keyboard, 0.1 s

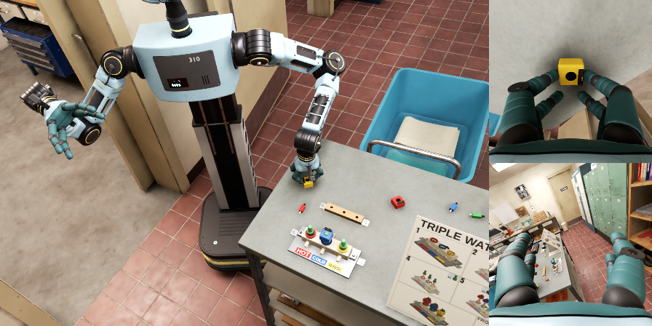R -529 671 753, 73 7 -68, -65 35 -67, 112, tips 19 -66 131, 19 66 131, -19 66 131, -19 -66 131. L 54 1172 944, -2 99 15, -99 0 -12, 30, tips 19 24 130, 19 -22 131, -19 -19 129, -19 19 130. Base. Camera 2080, -11 75 66, 99 15 0

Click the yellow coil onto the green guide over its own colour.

L> x16 thumb 0 -2 -1 index 0 3 -2 middle 0 2 -1 ring 0 -3 -1
